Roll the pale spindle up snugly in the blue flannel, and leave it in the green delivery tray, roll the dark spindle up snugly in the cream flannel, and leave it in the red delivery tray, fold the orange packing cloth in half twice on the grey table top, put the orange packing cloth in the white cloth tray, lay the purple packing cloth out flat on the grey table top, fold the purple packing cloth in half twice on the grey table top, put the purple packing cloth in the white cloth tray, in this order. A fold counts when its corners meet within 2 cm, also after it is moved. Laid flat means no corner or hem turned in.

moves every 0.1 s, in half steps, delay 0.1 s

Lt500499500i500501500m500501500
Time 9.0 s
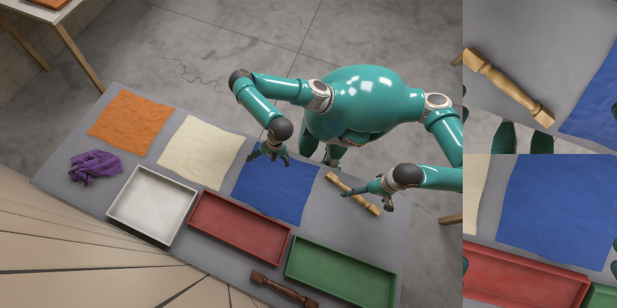C566 R540710338500600500600500496126t500425646i512574647m488574647e513676404 L631718307500600500400500504126t500575645i512426647m488426647e703678315

L502502501500498500500
L503506503500496500500e509492502
L506512505500492500500t500498501i500502501m500502501
L508516509500488500500t500493503i500506502m500506502
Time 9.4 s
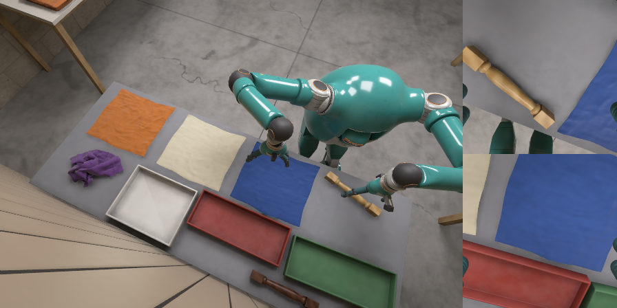C566 R540710338500600500600500496126t500425646i512574647m488574647e513676404 L632718308500600500400500502126t500574646i512427647m488427647e704678315

L511522512500484500500t500497500i500501500m500501500
L514524511500482500500t500491503i500507502m500507502
L514526511500482500500t500500498i500501499m500501499
L514526514500482500500t500499498i500502499m500502499
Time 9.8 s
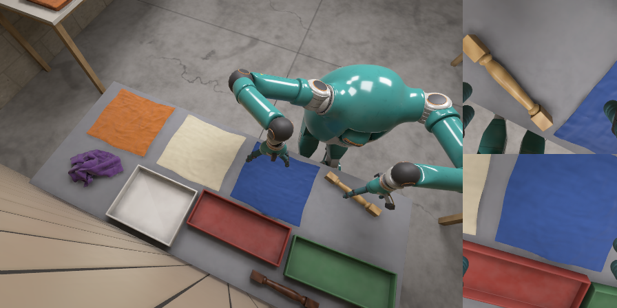C566 R540710338500600500600500496126t500425646i512574647m488574647e513676404 L634723310500600499401500490118t500567648i512432648m488432648e707679315

L514526514500482500500i500501498m500501498
L514526514500480500500t500498499i500502499m500502499
L513526513503480500500t500496500i500504500m500504500
L513526513503482500500t500496500i500505500m500505500
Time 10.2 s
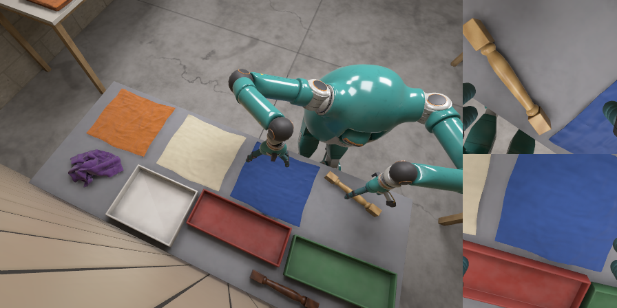C566 R540710338500600500600500496126t500425646i512574647m488574647e513676404 L637729313500600499403500476114t500566646i512435647m488435647e711681314

L513526513500482500500t500497500
L514526514500480500500t500497500i500504500m500504500
L514526514500480500500t500493500i500504500m500504500
L514526514500482500500t500497500i500504500m500504500
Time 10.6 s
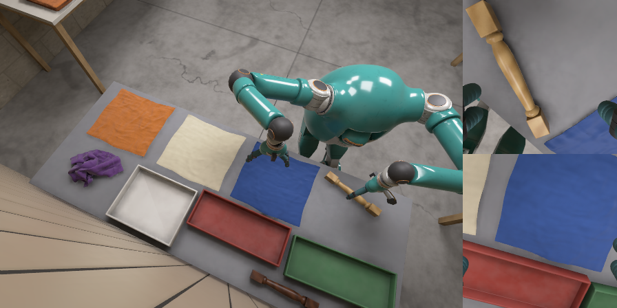C566 R540710338500600500600500496126t500425646i512574647m488574647e513676404 L640735316500600500407500462104t500562646i512440647m488440647e714684314

L513526513500482500500t500493500i500504500m500504500
L513526513500480500500t500498500i500505500m500505500
L513526513500480500500t500492500i500505500m500505500
L514526514500482500500t500498500i500505500m500505500
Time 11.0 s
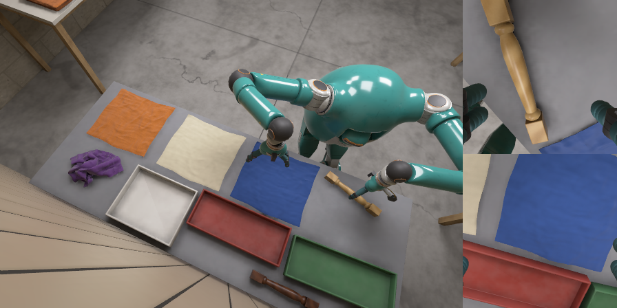C566 R540710338500600500600500496126t500425646i512574647m488574647e513676404 L643740319500600500414500449093t500556646i512445647m488445647e717686314

L516526513501482498500t500493500i500505500m500505500
L516526513500482500500t500499500i500505500m500505500
L513526513500480500500t500493500i500505500m500505500
L513526513500480500500t500498500i500505500m500505500
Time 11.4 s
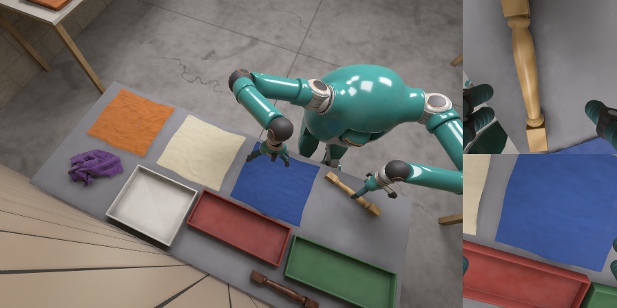C566 R540710338500600500600500496126t500425646i512574647m488574647e513676404 L646746321500600499422499438082t500550646i512451647m488451647e720689314

L513524513500482500500t500493500i500505500m500505500
L511522512502484501500t500498500i500505500m500505500
L510516510502488501500i500505500m500505500
L508512506500492500500t500499500
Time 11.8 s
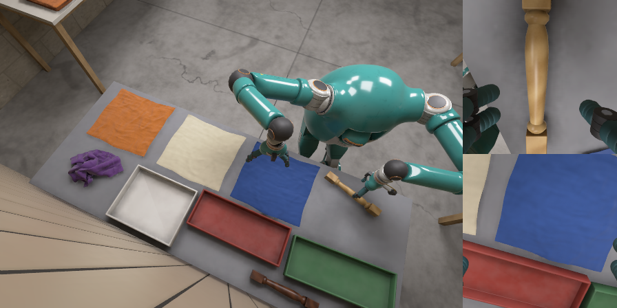C566 R540710338500600500600500496126t500425646i512574647m488574647e513676404 L649751324499600500431500428071t500545646i512457647m488457647e722692314

L505508504t500498500
L502504501501498498500t500500499
Lt500495500i500504500m500504500
Lt500497500i500501500m500501500
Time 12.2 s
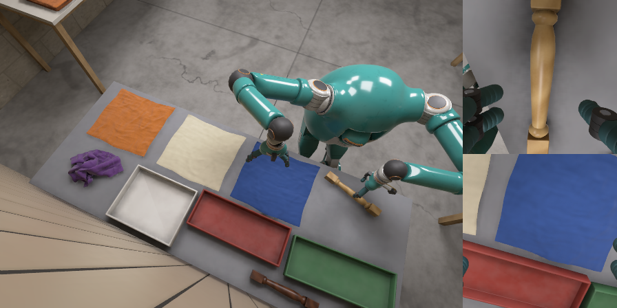C566 R540710338500600500600500496126t500425646i512574647m488574647e513676404 L649752325500600500433500426068t500544645i512459647m488459647e723693314

Lt500499500
L498502499t500499500e500494500
L498508499
L500516500
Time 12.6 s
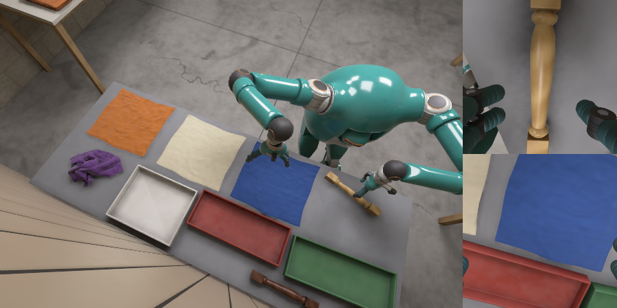C566 R540710338500600500600500496126t500425646i512574647m488574647e513676404 L649753325500600500433500426064t500542646i512461647m488461647e723692314

L499524502i500501500m500501500
L500530500t500498500i500502500m500502500
L498534499t500494499i500505499m500505499
L498536499499500502500t500497500i500502500m500502500
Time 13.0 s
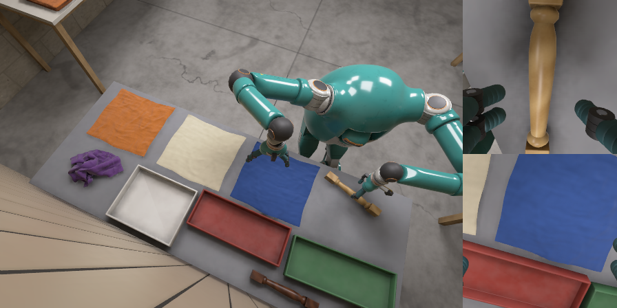C566 R540710338500600500600500496126t500425646i512574647m488574647e513676404 L649758325500600500433500426061t500540646i512462647m488462647e723695314

L498536499t500492499i500506499m500506499
L500536500t500500501i500500501m500500501
L500530500t500501500i500500501m500500501
L499524502t500502500
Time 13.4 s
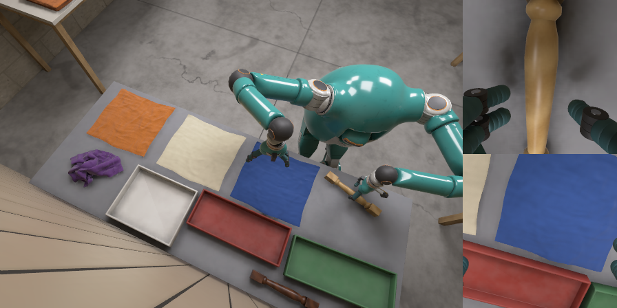C566 R540710338500600500600500496126t500425646i512574647m488574647e513676404 L649766324500600500433500426053t500535645i512465646m488465646e723700314

L499518502
L498510499
hold
L500500500
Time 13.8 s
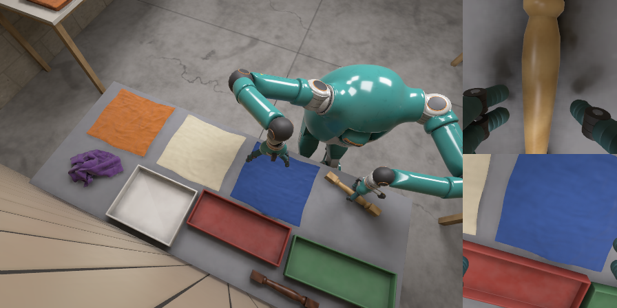C566 R540710338500600500600500496126t500425646i512574647m488574647e513676404 L649769324500600500433500426055t500536645i512464647m488464647e722702314

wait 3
L501502498i500501499m500501499
L501506498
L502508501i500501500m500501500
L500510503t500497500i500502500m500502500
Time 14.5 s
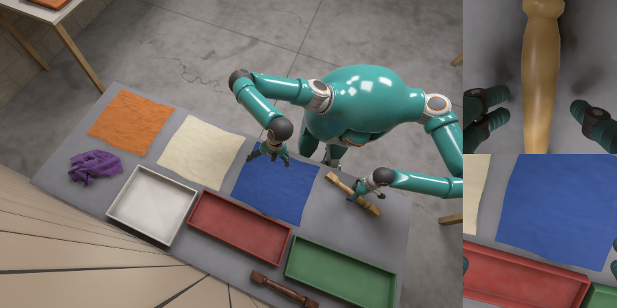C566 R540710338500600500600500496126t500425646i512574647m488574647e513676404 L649770324500600500433499426054t500536645i512465646m488465646e722702314

L500510500t500494500i500504500m500504500
L500510500t500498500i500502500m500502500
L502510501i500501500m500501500
L502508501500500497500t500502500i500499500m500499500
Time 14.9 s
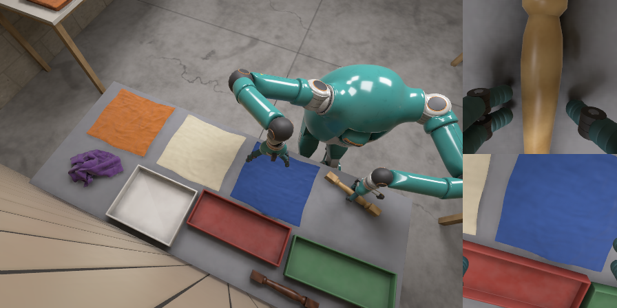C566 R540710338500600500600500496126t500425646i512574647m488574647e513676404 L649772324500600500433500426048t500533645i512468647m488468647e722704314

L500506500
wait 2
Lt500499500i500501500m500501500
Lt500495500i500505500m500505500
hold
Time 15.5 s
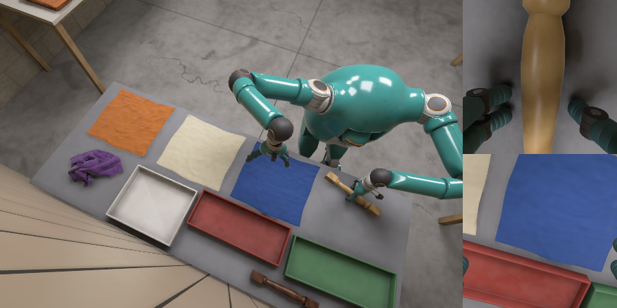C566 R540710338500600500600500496126t500425646i512574647m488574647e513676404 L649773324501600500433500426050t500534645i512467647m488467647e722704314

Lt500495500i500505500m500505500
Lt500495500i500505500m500505500
Lt500495500i500505500m500505500
Lt500495500i500505500m500505500
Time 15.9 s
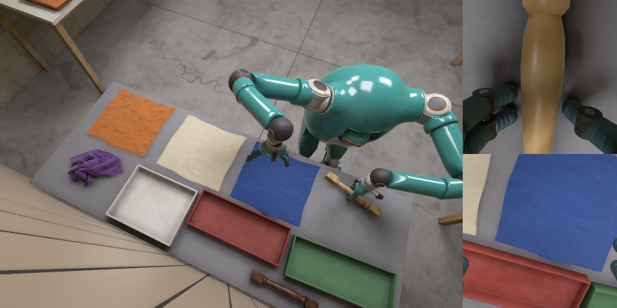C566 R540710338500600500600500496126t500425646i512574647m488574647e513676404 L649773324501600500433500426038t500528645i512473647m488473647e722704314

Lt500495500i500505500m500505500
Lt500495500i500505500m500505500
Lt500496500i500505500m500505500
Lt500501500i500505500m500505500
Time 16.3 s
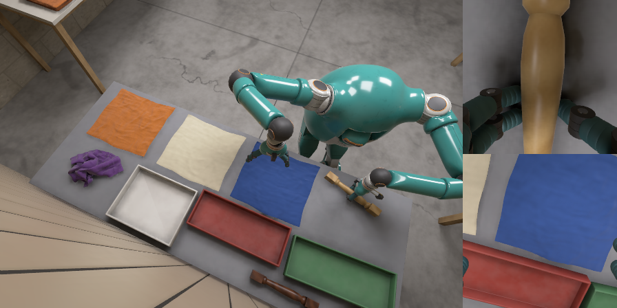C566 R540710338500600500600500496126t500425646i512574647m488574647e513676404 L649773324501600500433500426026t500522645i512478647m488479647e722704314

Lt500501500i500499500m500505500
Lt500495499i500503499m500503499
Lt500487496i500507498m500505498
Lt500482493i500512496m500509496
Li500513496m500511496
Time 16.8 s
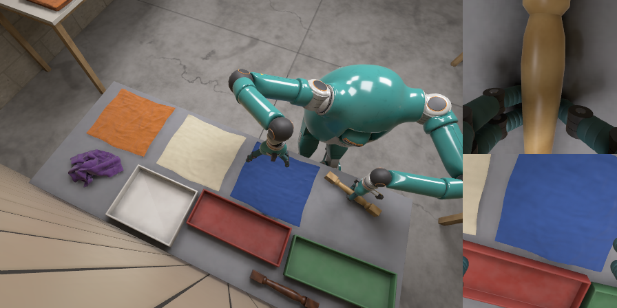C566 R540710338500600500600500496126t500425646i512574647m488574647e513676404 L649773324501600500433500426022t500520645i512480647m488481647e722704314

Li500514495m500512495
Lt500485495
Lm500512496
hold
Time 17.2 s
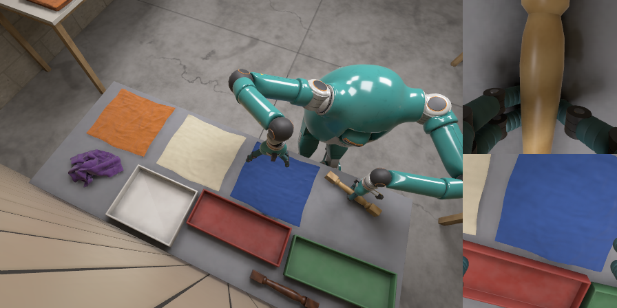C566 R540710338500600500600500496126t500425646i512574647m488574647e513676404 L649773324501600500433500426020t500519645i512481646m488482646e722704314

L500494500
L500488500t500493498i500509498m500508498
L500480497m500506499
L500472497t500501502i500502501m500501501
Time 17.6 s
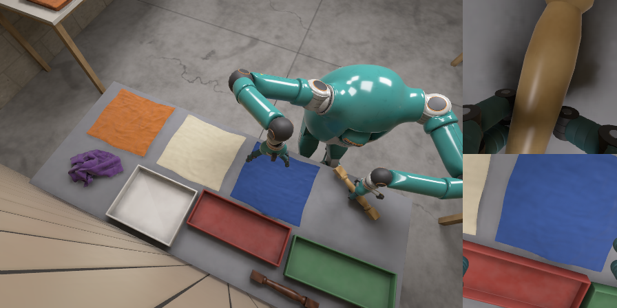C566 R540710338500600500600500496126t500425646i512574647m488574647e513676404 L649772324501600500433500426000t500506641i512492643m488493643e722704314

L498462496t500500501i500502500m500501501
L498456496t500498500i500503500m500501500
L499452494t500495498i500505498m500503499e500466500
L498452496t500494497m500504498e500466500
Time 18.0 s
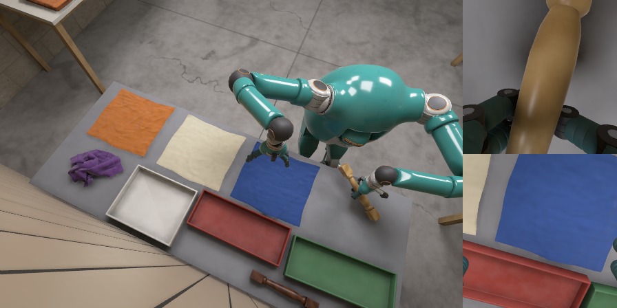C566 R540710338500600500600500496126t500425646i512574647m488574647e513676404 L649765324501600500433500426000t500507642i512493644m488495644e722700314

L498456496i500505498e502472501
L498462496t500492497i500506498m500505499e502478501
L500470497e502482501
L498478499i500506498
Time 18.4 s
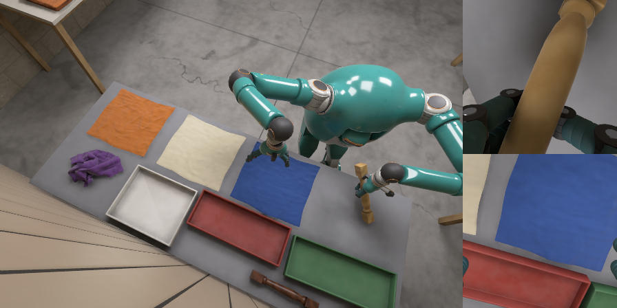C566 R540710338500600500600500496126t500425646i512574647m488574647e513676404 L648754323500600500433500426000t500504641i512495644m488496643e722693314

L498486499t500493497i500507498m500506498
Lm500507497
Lt500492496i500507497
Li500507497
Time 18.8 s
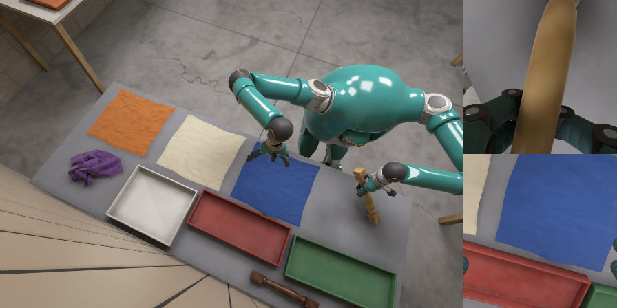C566 R540710338500600500600500496126t500425646i512574647m488574647e513676404 L648752323501600500433500426000t500503642i512496644m488497644e722692314

hold
B499498498
B497495494
B494489489
L499498502 B491483483
B487478478
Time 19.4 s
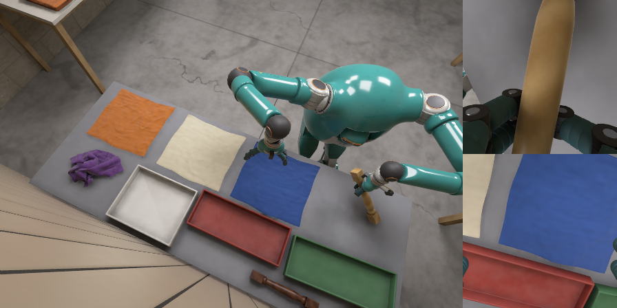C566 R537710341500600501600500494126t500425646i512574647m488574647e511676407 L645752324500600500431500427000t500503642i512496644m488497644e718692314

B485474473
B483471469
B481468466
B479466463
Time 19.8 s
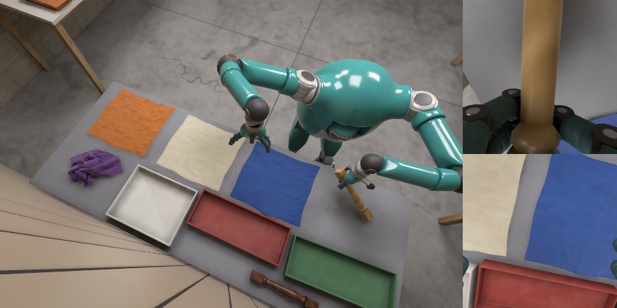C566 R521710357500600500599500486126t500425646i512574647m488574647e500676425 L627752332501600500426500433000t500503642i512496644m488497644e700692316

B479464462
B479464462
B479465463
B480467465
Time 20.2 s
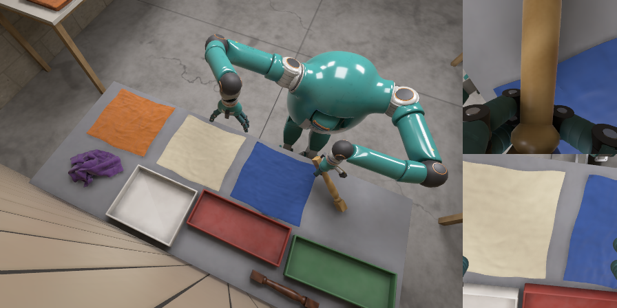C566 R503710379500600500597500477126t500425646i512574647m488574647e488676452 L606752343501600500420500440000t500503642i512496644m488497644e674692321

B482469467
B484472470
B485475474
B488480479
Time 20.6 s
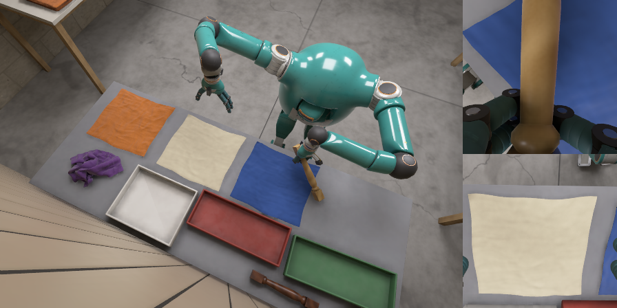C566 R485710407500600500594500466126t500425646i512574647m488574647e479676477 L584752359501600500414500450000t500503642i512496644m488497644e651692328

B491485484
B495491490
hold
hold
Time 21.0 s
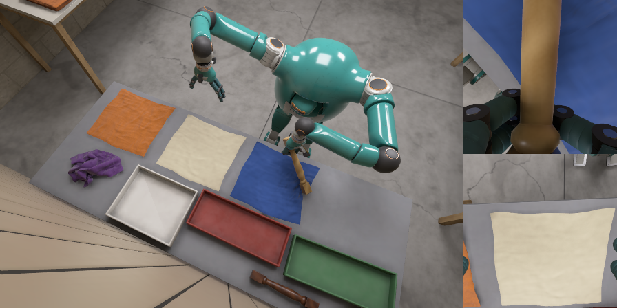C566 R478710420500600500592500461126t500425646i512574647m488574647e476676490 L574752367501600499411500454000t500503642i512496644m488497644e640692333

hold
hold
hold
L496502499500498500500
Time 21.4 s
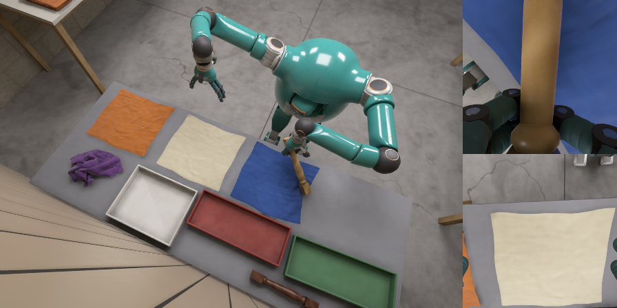C566 R479710419500600500592500461126t500425646i512574647m488574647e476676490 L574752367500600500411500454000t500503642i512496644m488497644e640692333

L491504498500496500500
L487506497500492500500
L483510496500490500500
L478512495500488500500
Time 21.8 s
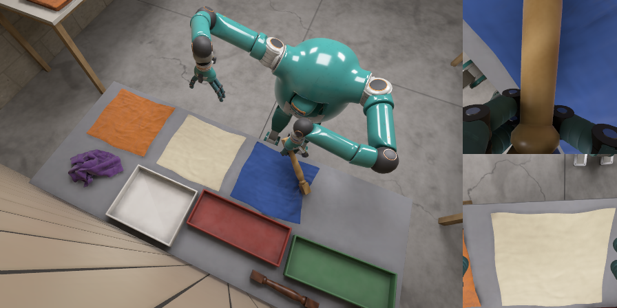C566 R478710419500600500592500461126t500425646i512574647m488574647e476676490 L573753366501600500413500451000t500503642i512496644m488497644e639692333

L477514494500486500500
L475514493500486500500
L476514491500486500500
L476514488500486503500
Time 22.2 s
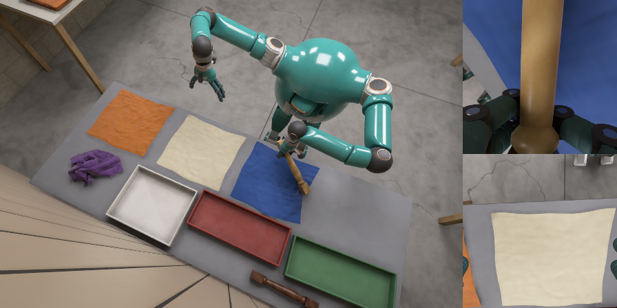C566 R478710419500600500592500461126t500425646i512574647m488574647e476676490 L568756365501600500418501443000t500503642i512496644m488497644e635694334

L476514488500486503500
L478514490500486500500
L478514490500486500500
L477514487500486500500
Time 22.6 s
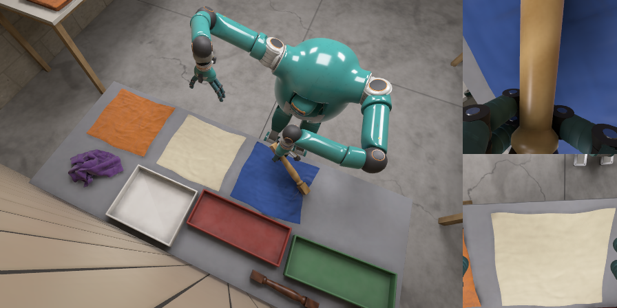C566 R478710419500600500592500461126t500425646i512574647m488574647e476676490 L563759363500600500424500435000t500503642i512496644m488497644e632696335

L479514485499486502500
L479514485499486502500
L479514485500486500500
L480514484500488500500
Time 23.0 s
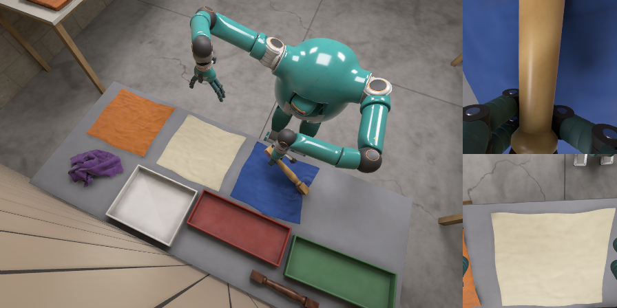C566 R478710419500600500592500461126t500425646i512574647m488574647e476676490 L558762360500600500431500427000t500503642i512496644m488497644e628698336

L481514485500488500500
L483514483500486500500
L484514482500486500500m500507497
L484514482499486502500
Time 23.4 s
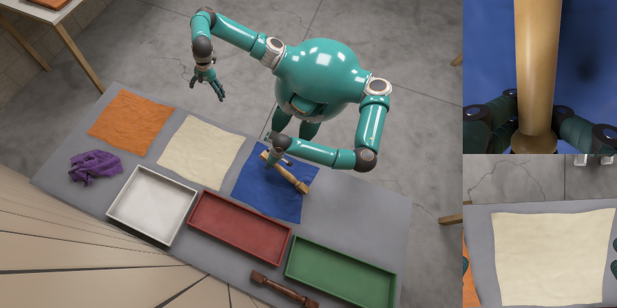C566 R478710419500600500592500461126t500425646i512574647m488574647e476676490 L554765357500600500438500422000t500503642i512497644m488497644e625700337

L484514479499486502500
L484514479500488500500
L485514480500488500500
L485514480500486500500
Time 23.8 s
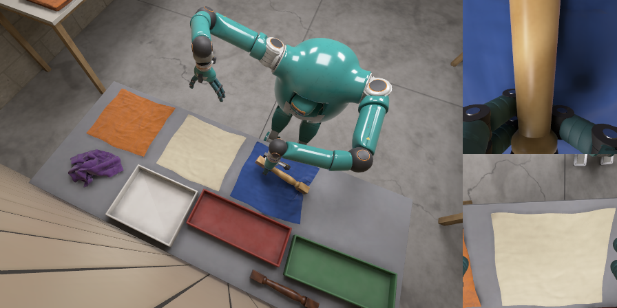C566 R478710419500600500592500461126t500425646i512574647m488574647e476676490 L550769352500600500447500415000t500503642i512497644m488497644e623702338

L486514479500486500500
L488512480500488500500
L488510483499490502500
L492508488499492502500
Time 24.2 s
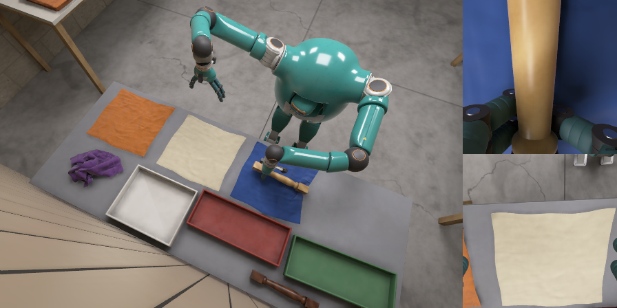C566 R478710419500600500592500461126t500425646i512574647m488574647e476676490 L548772348500600500456500410000t500503642i512497644m488497644e621704339

L495506491500494500500
hold
hold
hold
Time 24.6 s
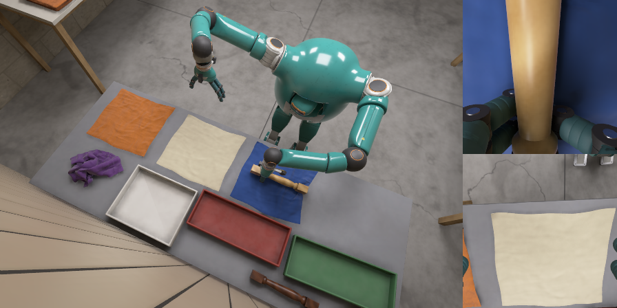C566 R478710419500600500592500461126t500425646i512574647m488574647e476676490 L546773345500600500460500408000t500503642i512497644m488497644e620705340

Lt500496499i500503499m500504499
Lt500499500i500501500m500501500
Lt500501500i500499500m500499500
Lt500502499i500498499m500498499
Li500498499
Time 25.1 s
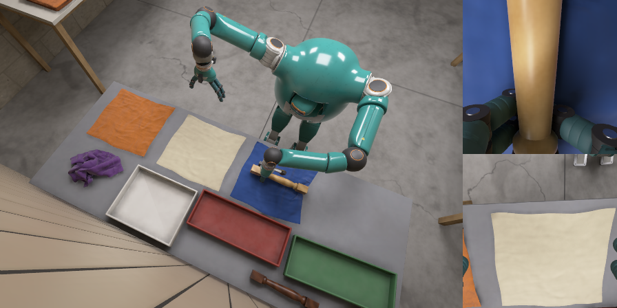C566 R478710419500600500592500461126t500425646i512574647m488574647e476676490 L546773345500600500460500408000t500504643i512496645m488496645e620705339

hold
Lm500499500
hold
Lt500502500i500498500m500498500
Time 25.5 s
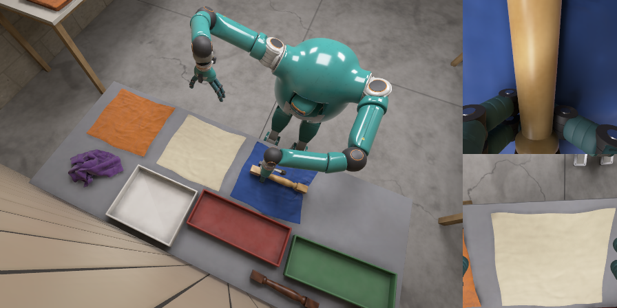C566 R478710419500600500592500461126t500425646i512574647m488574647e476676490 L546773345500600500460500408000t500506642i512494644m488494644e620705339

Lm500498500
Lt500506501i500494501m500494501
Lt500507503i500493502m500492502
Lt500507503i500494502m500491502
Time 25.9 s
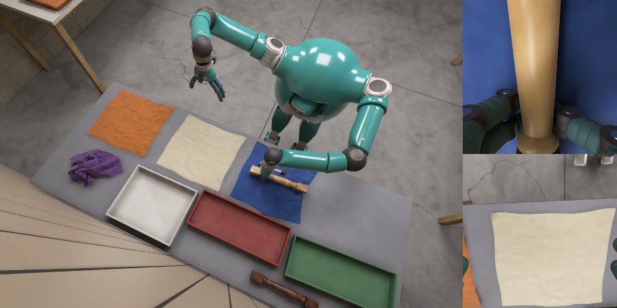C566 R478710419500600500592500461126t500425646i512574647m488574647e476676490 L546773345500600500460500408003t500510643i512490645m488489645e620705339

Lt500505503m500493502
Lt500506501i500496501m500493501
Lt500507501i500496501m500494501
Li500496501
